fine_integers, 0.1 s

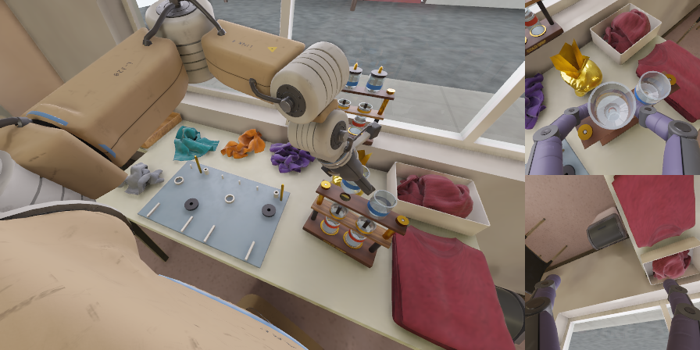R 460 -432 370, 40 -10 -91, 26 97 0, 126, tips 0 -74 146, 0 74 147. L 469 52 270, 57 -30 -77, -47 -88 0, 43, tips 0 30 145, 0 -30 146. Base. Head 36 48. Camera 91 45 626, 54 39 -74, 59 -81 0
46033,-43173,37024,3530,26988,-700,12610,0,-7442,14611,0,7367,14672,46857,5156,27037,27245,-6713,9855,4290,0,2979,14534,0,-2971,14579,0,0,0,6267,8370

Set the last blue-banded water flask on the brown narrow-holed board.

46037,-43172,37020,3528,26986,-707,12610,0,-7436,14613,0,7360,14675,46868,5103,25803,27249,-6719,9847,2832,0,1146,14025,0,-478,13797,-6,13,2,6256,8370
